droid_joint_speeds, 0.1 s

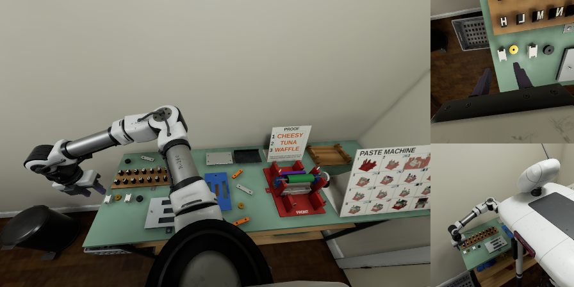R joints -11 98 -100 94 -83 80 99, 535 454 103, 1 -1 -100, 9 -100 1, 47. Torso joints 666. Base. Camera 249 -6 657, 68 -5 -73, -8 -100 0

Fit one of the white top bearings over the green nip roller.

[-0.01, 0.01, 0.00, 0.00, 0.00, 0.00, 0.01, 0.57, 0.000, -0.002, 0.051, 0.00]
